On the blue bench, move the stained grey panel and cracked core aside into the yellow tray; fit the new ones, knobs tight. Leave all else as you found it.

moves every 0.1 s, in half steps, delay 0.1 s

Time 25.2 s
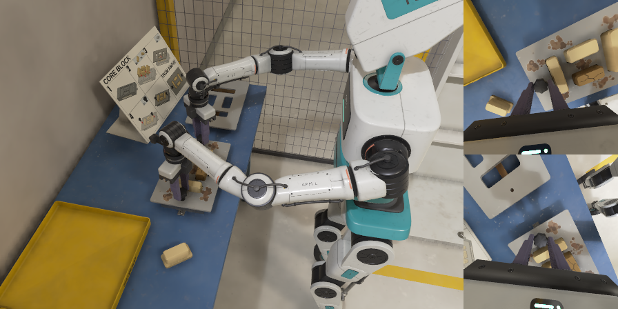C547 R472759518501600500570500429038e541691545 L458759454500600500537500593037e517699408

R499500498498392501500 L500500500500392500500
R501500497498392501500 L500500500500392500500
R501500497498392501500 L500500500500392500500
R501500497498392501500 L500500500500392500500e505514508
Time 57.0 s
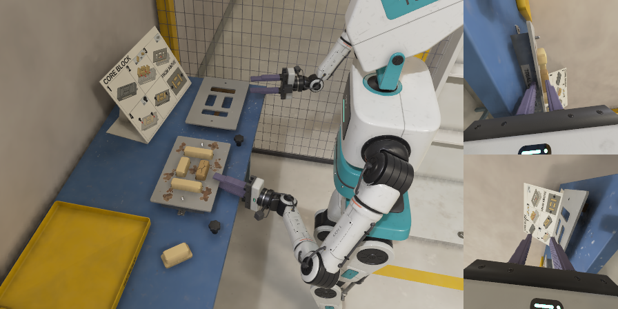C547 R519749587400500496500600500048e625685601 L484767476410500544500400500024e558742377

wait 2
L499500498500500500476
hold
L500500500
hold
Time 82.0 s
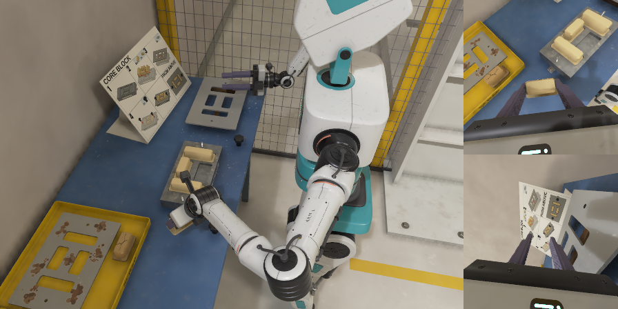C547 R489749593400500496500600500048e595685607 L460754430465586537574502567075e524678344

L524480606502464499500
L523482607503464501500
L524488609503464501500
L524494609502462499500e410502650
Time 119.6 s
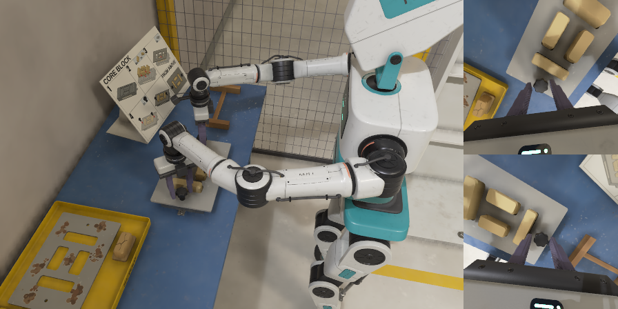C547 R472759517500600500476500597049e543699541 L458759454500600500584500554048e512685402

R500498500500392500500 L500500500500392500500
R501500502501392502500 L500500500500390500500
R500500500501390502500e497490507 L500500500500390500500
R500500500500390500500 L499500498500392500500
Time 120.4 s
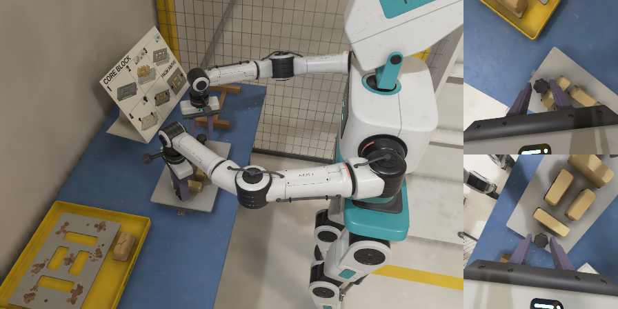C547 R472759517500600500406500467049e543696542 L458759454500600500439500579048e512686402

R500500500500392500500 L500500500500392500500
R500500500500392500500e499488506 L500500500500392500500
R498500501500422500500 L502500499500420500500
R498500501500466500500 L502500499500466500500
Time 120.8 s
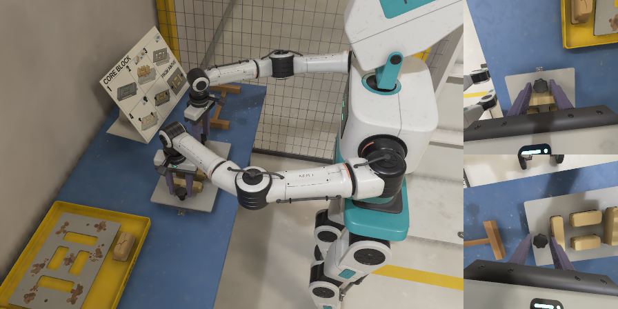C547 R472759517500600500461500408049e542694543 L458759454500600500400500509048e512687402

L500500500
L500500500500500500500
hold
R502500499500500500460 L500500500500500500460
R502500499500500500460 L500500500499500498460
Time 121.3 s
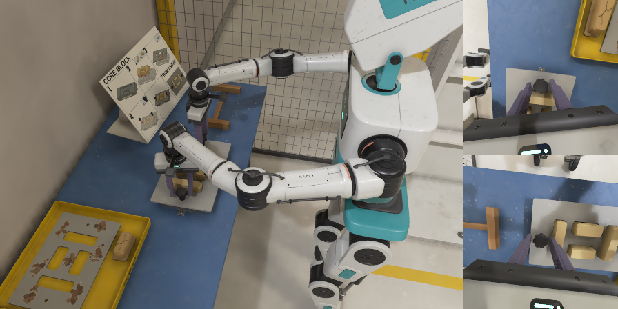C547 R472759517500600500475500403049e542693543 L458759454499600500400500493048e512687401

R500500500500500500460 L500500500499500498460
hold
R500500500500500500460
R499500498498500501490 L500500500501500502490
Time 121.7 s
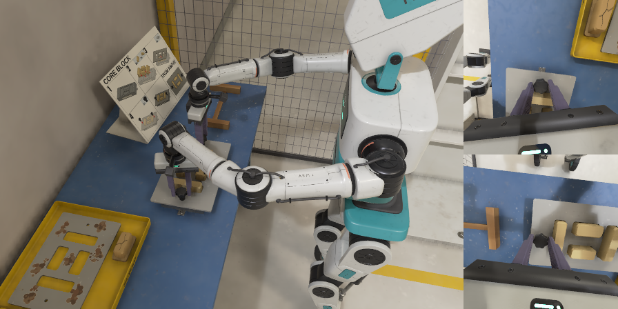C547 R472759517500600500475500403038e542693543 L458759454500600500400500493038e512687402

R499500498498500501490 L498500501501500502490
R499500498500500500490 L498500501500500500490
hold
R499500498500528500500 L500500500500530500500
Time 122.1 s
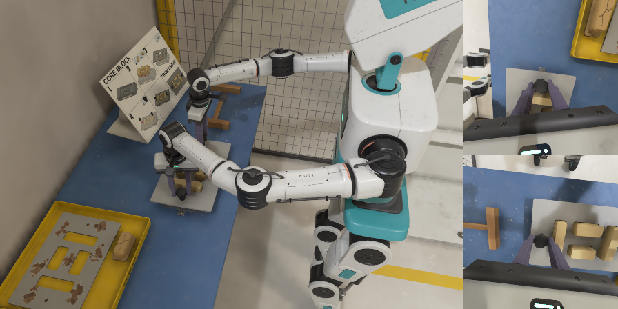C547 R472759517500600500475500403038e542693543 L458759454500600500400500493037e512687402

R499500498500574500500 L500500500500574500500
R499500498500602500500 L500500500500600500500
R500500500500608500500 L500500500500606500500
R500500500500608500500 L500500500500608500500
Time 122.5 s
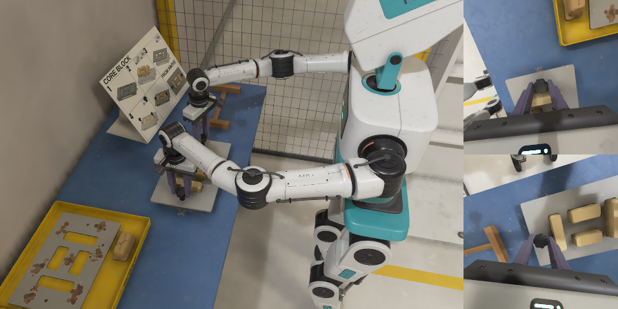C547 R472759517500600500434500425038e542694542 L458759454500600500408500539037e512686402

R501500502500608500500 L500500500500608500500
R501500502500608500500 L500500500501608502500
R501500502500610500500e501502502 L502500499501610502500
R503500501500610500500 L502500499500610500500
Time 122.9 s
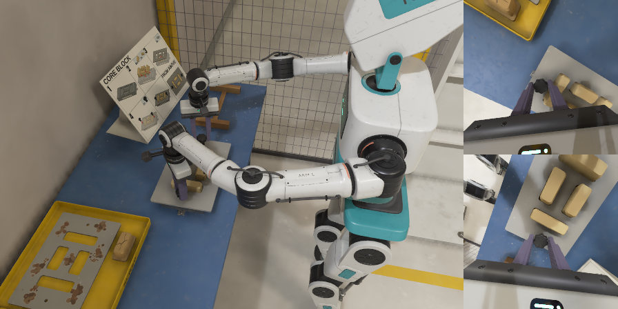C547 R472759517500600500400500497038e543696542 L458759454500600500466500594037e512686402

R504500502500608500500 L502500499500608500500
R506500501502608499500 L502500499500608500500
R506500501502610499500 L501500497500608500500
R506500501500610500500 L501500497500608500500
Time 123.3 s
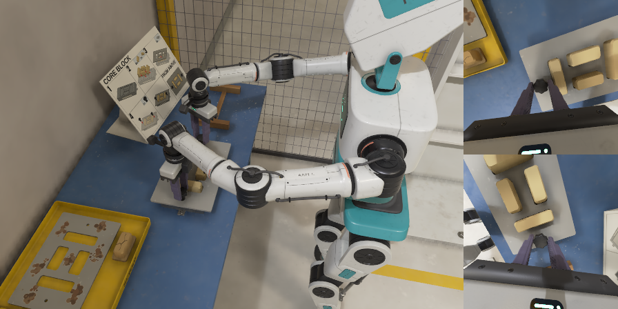C547 R471759517500600500431500572038e543697541 L458759454500600500547500588037e512686402

R507500500500608500500 L501500497500608500500
R507500500501608497500e502502499 L501500497500608500500
R508500497501608497500 L501500497500608500500
R508500497499608498500 L501500497500608500500
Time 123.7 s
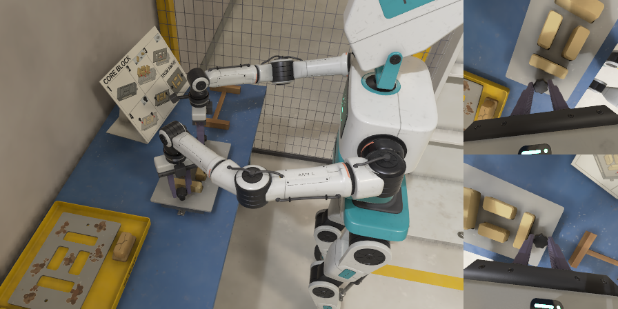C547 R471759518499600500507500600038e543699540 L458759454500600500597500526037e512686402

R508500497498608497500 L499500496500608500500
R507500496498608497500 L498500497500608500500
R507500496499608498500 L498500497500608500500
R506500494497608499500 L498500497500608500500
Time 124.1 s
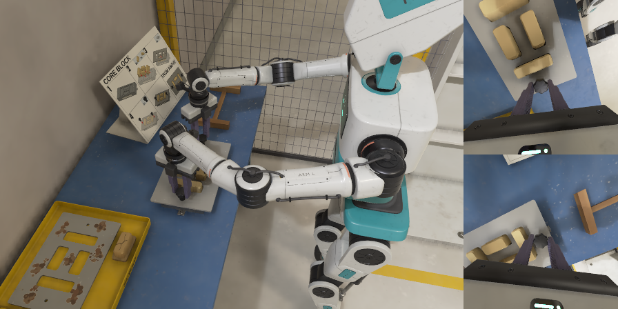C547 R471759518499600501578500562038e543701539 L458759454500600500584500446037e512686402

R506500494497608499500 L498500497500608500500
R506500494497608499500e502508496 L498500497500608500500
R503500493497608499500e502506496 L498500497500608500500
R503500493498608501500 L496500498500608500500
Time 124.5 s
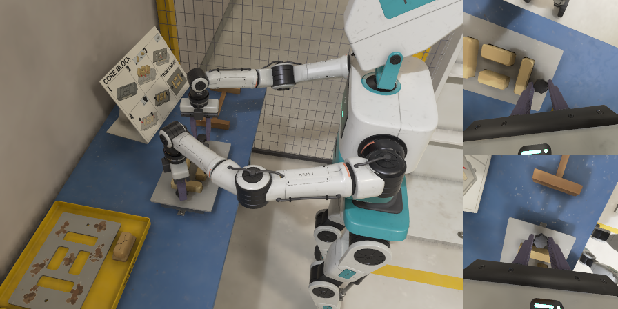C547 R472759518500600501600500495038e543702537 L458759454500600500527500404037e512685402

R503500493498608501500 L497500499500608500500
R501500494498580501500 L497500499500580500500
R501500494498536501500 L497500499500536500500
hold
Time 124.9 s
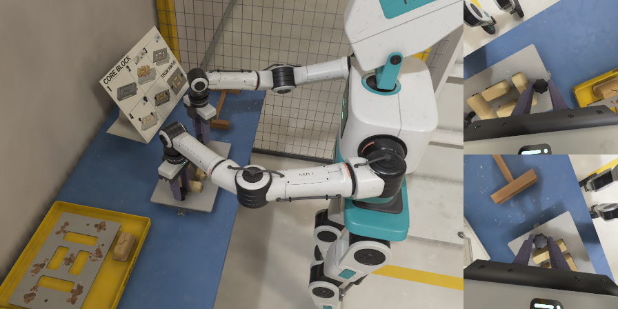C547 R472759518501600501562500422038e544704535 L458759454500600500446500416037e512685402

hold
R500500500500500500500 L500500500500500500500
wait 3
R500500500500500500511 L500500500500500500511
hold
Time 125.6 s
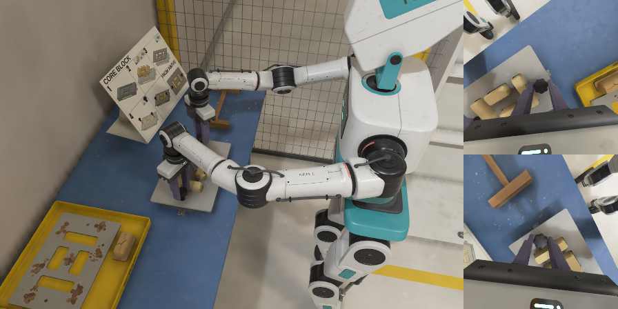C547 R472759518501600501558500419038e544704535 L458759454500600500443500418037e512685402

hold
hold
hold
hold
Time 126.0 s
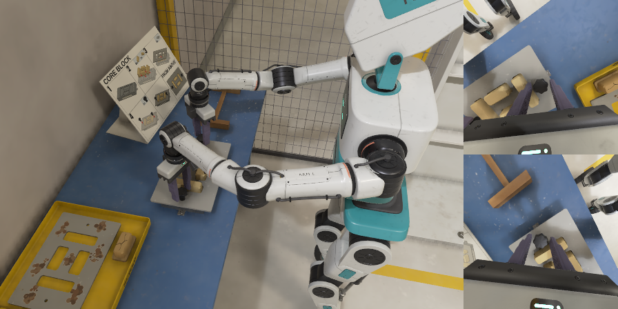C547 R472759518501600501558500419049e544704535 L458759454500600500443500418048e512685402

R500500500500494500500 L500500500500494500500
R501500497498456501500 L500500500500456500500
R499498496498414501500 L497500499500416500500
R499500498500396500500 L497500499500396500500
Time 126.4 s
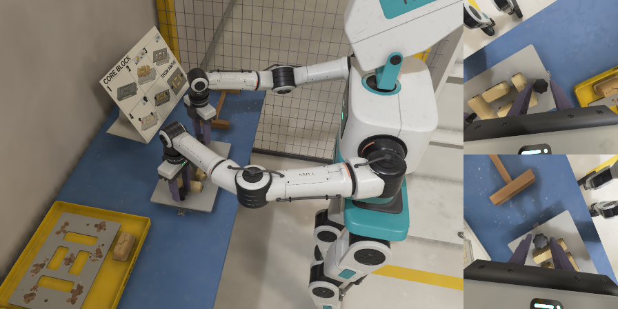C547 R472759518500600500569500428049e544704535 L458759454500600500455500411048e512685402

R500500500500392500500 L500500500500392500500
R500500500500392500500 L500500500500392500500
R500500500500392500500 L500500500500392500500
R500500500500392500500 L500500500500392500500
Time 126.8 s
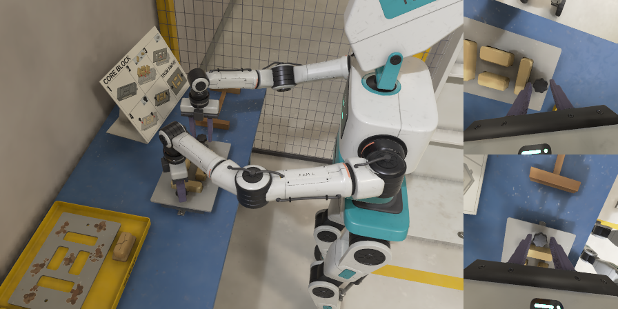C547 R472759517500600500600500501049e544703537 L458759454500600500533500406048e512686402

R500500500500392500500e499488513 L500500500500392500500
R500498500500392500500 L500500500500392500500
R500500500500392500500 L500500500500392500500
R500500500499392498500 L500500500500390500500
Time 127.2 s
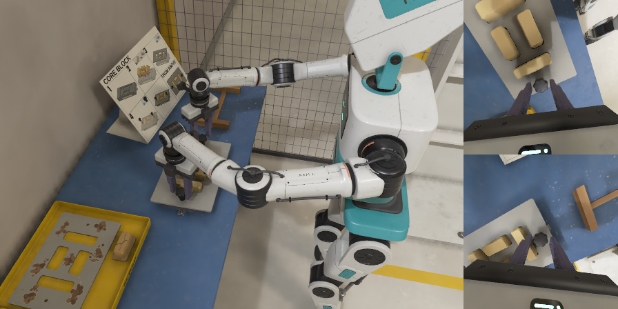C547 R472759517500600500567500574049e543701539 L458759454500600500592500460048e512686402

R500500500500392500500 L500500500500390500500
R500500500500392500500 L500500500500392500500
R501500502500392500500 L500500500501392502500
R500500500500392500500 L500500500501392502500
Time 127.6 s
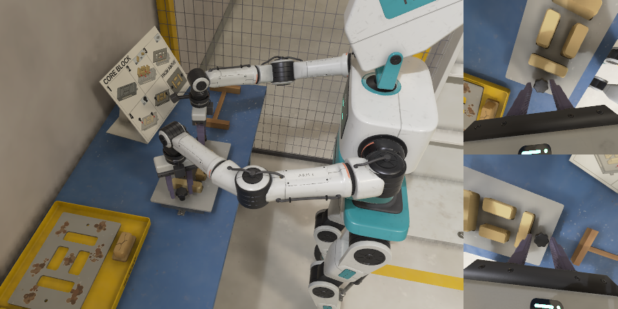C547 R472759517500600500491500600049e543700540 L458759454500600500591500541048e512686402

R500500500500392500500e497486507 L500500500500392500500
R500500500500392500500 L500500500500392500500
R500500500500392500500 L500500500500392500500
R500500500500392500500 L500500500500392500500
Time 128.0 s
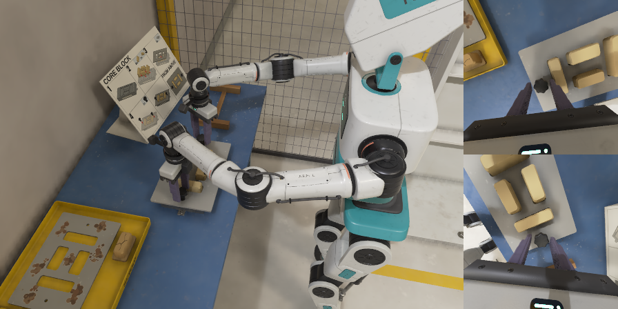C547 R472759517500600500421500561049e543697542 L458759454500600500531500595048e512687402

R499498498501392502500 L500500500500392500500
R500500500501392502500 L501500502500392500500
R500500500500390500500 L501500502500392500500
R500500500500390500500 L500500500500392500500
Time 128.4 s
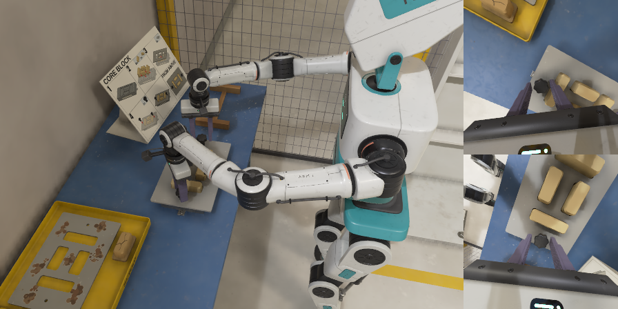C547 R472759517500600500402500482049e543696542 L458759454500600500451500587048e512687402

R500500500500392500500 L499500498500392500500
R499500503500392500500e499488506 L500500500500392500500
R500500500500398500500 L500500500500396500500
R500500500500434500500 L500500500500432500500
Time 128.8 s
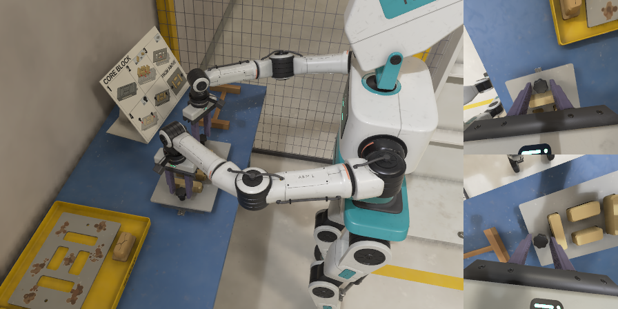C547 R472759517500600500447500415049e543695543 L458759454500600500403500523048e512688402

R500500500500476500500
hold
hold
R500500500500500500460 L500500500500500500460
R500500500500500500460 L500500500500500500460
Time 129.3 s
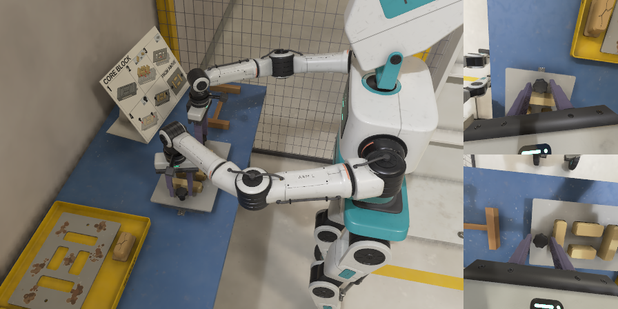C547 R472759517500600500474500403049e543694543 L458759454500600500400500493048e513688402

R500500500500500500460 L500500500500500500460
L500500500500500500460
R499500498500500500462 L500500500500500500490
L500500500500500500490
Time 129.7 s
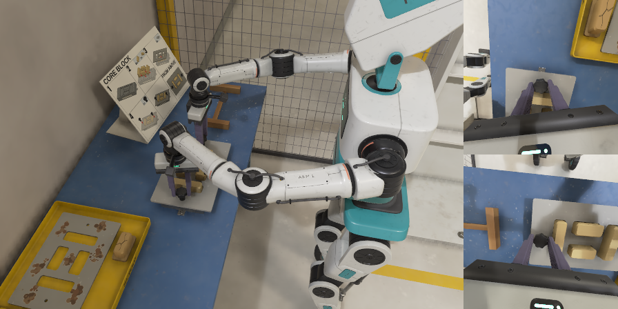C547 R472759517500600500474500403038e543694543 L458759454500600500400500493037e513688402

L500500500500500500490
hold
R500500500500506500500 L500500500500506500500
R500500500500542500500 L500500500500542500500
R499502498500584500500 L500500500500584500500
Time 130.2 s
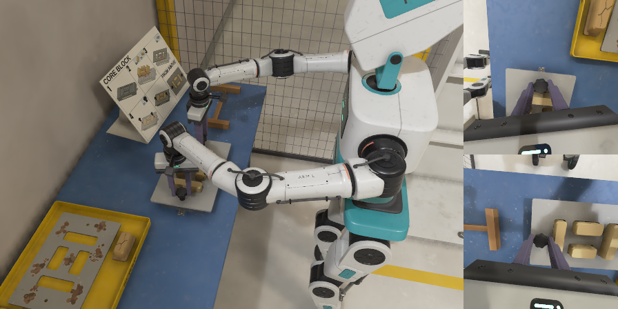C547 R472759517500600500468500405037e543694543 L458759454500600500400500499037e512688402

R500502500500604500500 L500500500500604500500
R500502500500608500500 L500500500500608500500
R500502500500608500500 L500500500500608500500
R501500502500608500500e501502502 L500500500500608500500
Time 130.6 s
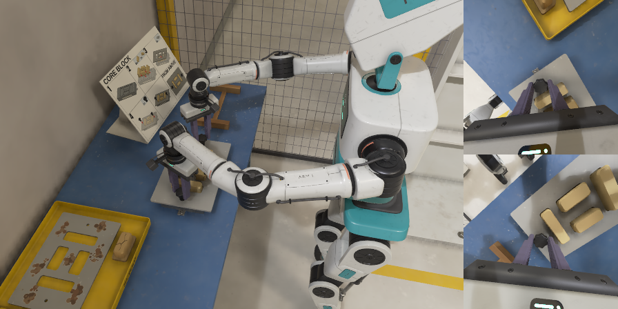C547 R472759517500600500411500455037e543696542 L458759454500600500428500570037e512687402

R503500501500608500500 L500500500500608500500
R503500501500608500500 L502500499500608500500
R503500501500608500500 L501500497500608500500
R504502502500608500500 L501500497500608500500
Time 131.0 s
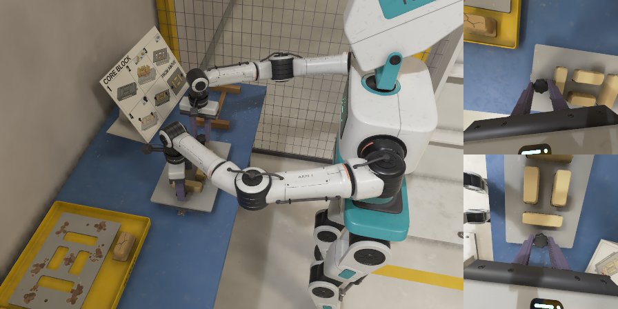C547 R471759517500600500406500535037e542696541 L458759454500600500503500600037e512687402

R506502501500610500500 L501500497500608500500
R506502501500610500500 L501500497500608500500
R506502501500608500500e502506503 L501500497500608500500
R507502500500608500500 L501500497500608500500
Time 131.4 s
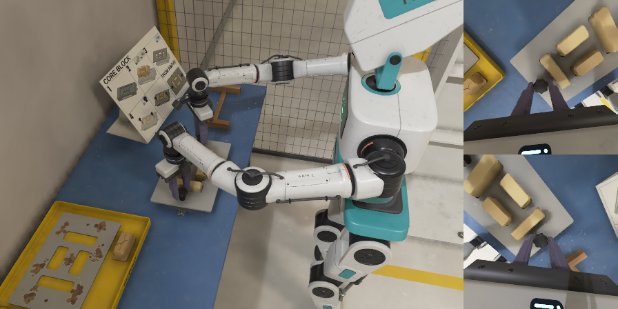C547 R471759517499600500463500593038e543698540 L458759454500600500575500566037e512687402

R506502498499608498500 L501500497498608501500
R506502498501608497500 L501500497498608501500
R508502497499608498500 L501500497498608501500
R508502497499608498500 L499500498498610501500
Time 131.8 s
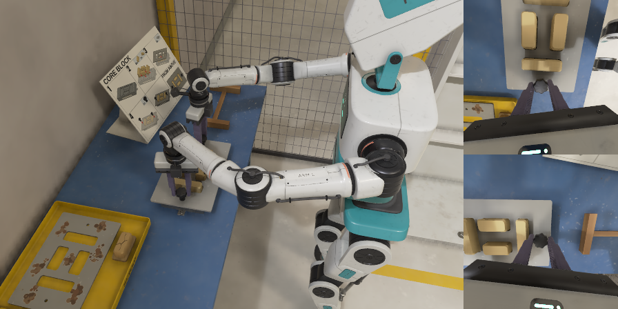C547 R471759518499600500543500590037e543700540 L458759454500600500599500489037e512686402

R507502496499608498500 L499500498498610501500
R507502496497608499500 L498500497498608501500
R506502494497608499500e499506498 L498500497500608500500
R506502494497608499500 L498500497501608502500
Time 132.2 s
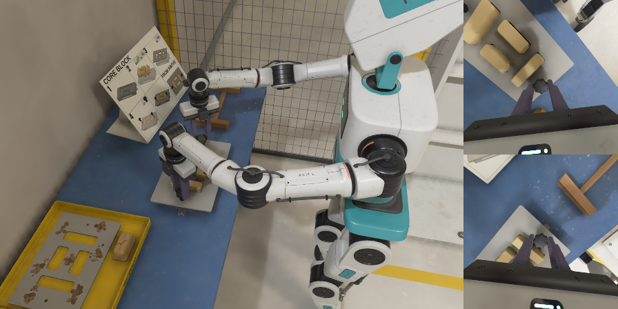C547 R471759518499600501592500539037e543702538 L458759454500600500567500426037e512686402

R504502495497608499500 L499500498501608502500
R503502493497608499500 L499500498501608502500
R503502493498608501500 L497500499501608502500
R501502494498602501500 L497500499501604502500
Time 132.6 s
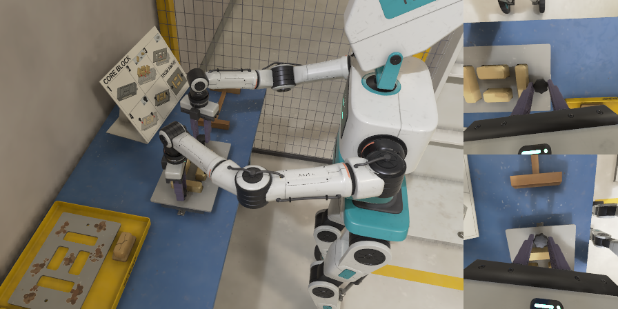C547 R472759518500600501586500449037e543703536 L458759454500600500480500402037e512686402

R501502494498566501500 L497500499501566502500
L497500499501524502500
hold
R499502496498500501500
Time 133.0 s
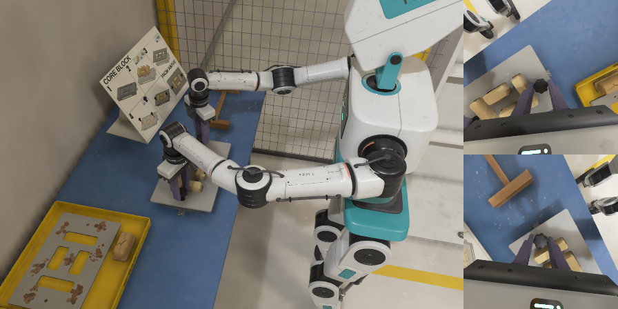C547 R472759518501600501559500420037e544704534 L458759454500600500444500417037e512686402

hold
R500500500500500500500
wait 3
R500500500500498500511 L497500499501500502511
hold
hold
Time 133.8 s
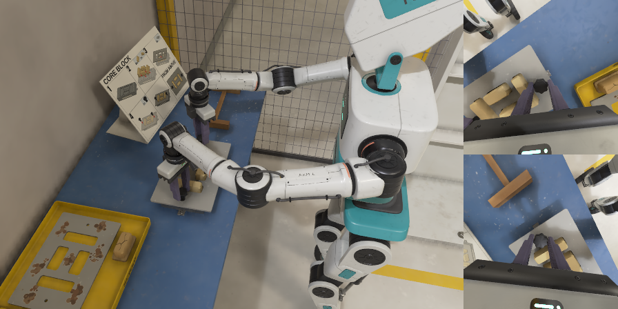C547 R472759518501600501559500419037e544704534 L458759454500600500443500418037e512686402

hold
hold
L500500500500498500500
hold
